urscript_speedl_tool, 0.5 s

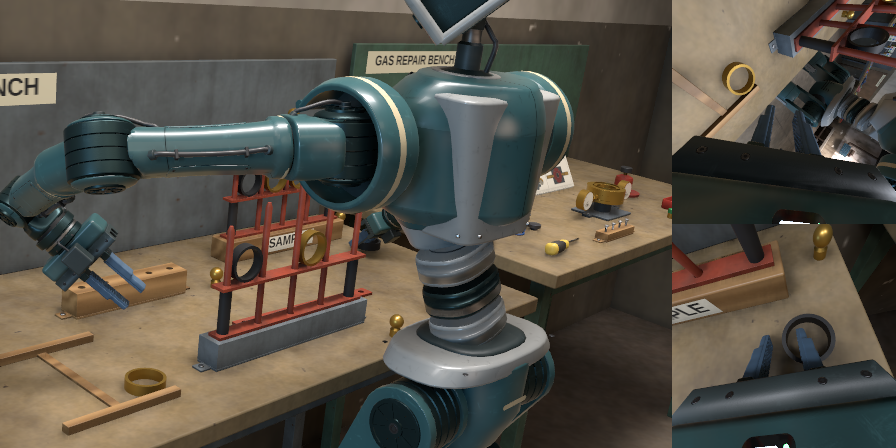R 140 683 2135, -52 71 48, 67 0 74, 34. L -254 542 1313, 78 63 7, 62 -78 10, 26. Base. Camera 700, 3 29 96, 99 -12 0

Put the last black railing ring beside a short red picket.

speedl(in_tool([0.000, 0.000, 0.000, 0.00, 0.00, 0.00]), a=5) # right
rq_move(250) # right
speedl(in_tool([0.000, 0.000, 0.000, 0.00, 0.00, 0.00]), a=5) # left
rq_move(194) # left
set_base([0.000, 0.000, 0.000])
